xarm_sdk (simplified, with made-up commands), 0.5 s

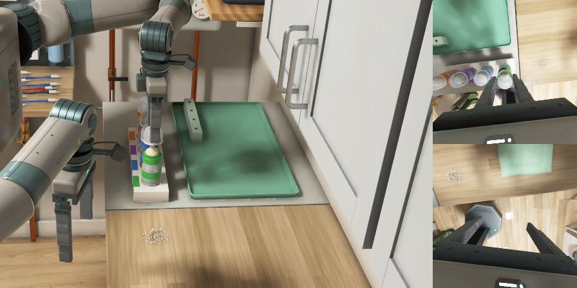R 375 -282 183, 0 0 -100, 0 -100 0, 128. L 444 155 184, 1 0 -100, 29 -96 0, 44. Base. Camera 715 -1343 1052, -6 86 -51, 99 12 8
right.set_servo_cartesian([374.8, -282.2, 182.7, -179.9, 0.1, -0.1])
right.set_gripper_position(850)
left.set_servo_cartesian([444.3, 154.5, 184.2, -180.0, -0.4, 17.0])
left.set_gripper_position(295)
base.move(0.0, 0.0, 0.0)

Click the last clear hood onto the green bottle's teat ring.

right.set_servo_cartesian([374.7, -281.8, 182.9, -180.0, 0.2, 0.0])
left.set_servo_cartesian([442.6, 154.1, 163.7, -179.9, -0.1, 17.0])
left.set_gripper_position(229)
base.move(-0.1, -0.2, 0.0)
